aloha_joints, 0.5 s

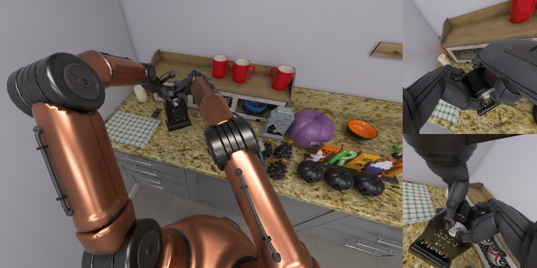R joints -47 76 -33 44 51 31 -25, 597 305 1208, 2 34 -94, 80 56 22, 44, tips 12 12 104, 17 68 105, 3 68 105, -11 69 102. L joints 14 27 -3 90 -18 26 41, 582 332 1200, 12 -42 -90, -75 -63 20, 44, tips 12 -10 104, 17 -65 105, 3 -67 106, -11 -68 102. Torso joints 284. Camera 54 22 1668, 61 18 -77, 28 -96 0
[0.249, 0.474, -0.050, 1.568, -0.315, 0.447, 0.717, 0.54, 0.012, -0.010, 0.104, 0.017, -0.065, 0.105, 0.003, -0.067, 0.106, -0.011, -0.068, 0.102, -0.828, 1.324, -0.581, 0.765, 0.890, 0.540, -0.440, 0.55, 0.012, 0.012, 0.104, 0.017, 0.068, 0.105, 0.003, 0.068, 0.105, -0.011, 0.069, 0.102, 0.284]

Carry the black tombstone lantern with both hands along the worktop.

[0.396, 0.609, -0.008, 1.582, -0.287, 0.276, 0.623, 0.35, 0.017, -0.029, 0.102, 0.017, -0.061, 0.104, 0.003, -0.058, 0.103, -0.011, -0.065, 0.101, -0.799, 1.506, -0.536, 0.666, 0.927, 0.431, -0.464, 0.36, 0.013, 0.029, 0.101, 0.018, 0.059, 0.104, 0.004, 0.060, 0.103, -0.010, 0.065, 0.101, 0.284]
